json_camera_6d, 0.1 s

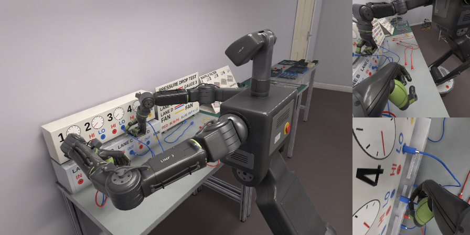R -252 87 1222, -79 61 2, 44 54 72, 0, tips 17 37 106, 19 53 108, 7 45 63, -10 43 56, -22 42 51. L -196 221 905, 44 88 15, -52 39 -76, 5, tips 18 -33 106, 18 -62 108, 6 -44 74, -10 -40 66, -22 -39 59. Base. Camera 738, -6 -91 -42
{"right": {"position": [-0.252, 0.087, 1.222], "rotation": [-0.430, -0.573, 0.697, 0.436, 0.544, 0.717], "gripper": 0.000, "thumb": [0.017, 0.037, 0.106], "index": [0.019, 0.053, 0.108], "middle": [0.007, 0.045, 0.063], "ring": [-0.010, 0.043, 0.056], "little": [-0.022, 0.042, 0.051]}, "left": {"position": [-0.196, 0.221, 0.905], "rotation": [0.730, -0.262, -0.631, -0.520, 0.386, -0.762], "gripper": 0.005, "thumb": [0.018, -0.033, 0.106], "index": [0.018, -0.062, 0.108], "middle": [0.006, -0.044, 0.074], "ring": [-0.010, -0.040, 0.066], "little": [-0.022, -0.039, 0.059]}, "base": [0.000, 0.000, 0.000]}

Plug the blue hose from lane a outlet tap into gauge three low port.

{"right": {"position": [-0.250, 0.081, 1.227], "rotation": [-0.430, -0.573, 0.697, 0.436, 0.544, 0.717], "gripper": 0.000, "thumb": [0.019, 0.050, 0.099], "index": [0.022, 0.041, 0.100], "middle": [0.007, 0.045, 0.063], "ring": [-0.010, 0.042, 0.056], "little": [-0.021, 0.041, 0.051]}, "left": {"position": [-0.195, 0.220, 0.905], "rotation": [0.730, -0.262, -0.631, -0.520, 0.386, -0.762], "gripper": 0.005, "thumb": [0.017, -0.032, 0.106], "index": [0.018, -0.062, 0.108], "middle": [0.006, -0.044, 0.075], "ring": [-0.010, -0.041, 0.065], "little": [-0.021, -0.039, 0.059]}, "base": [0.000, 0.000, 0.000]}
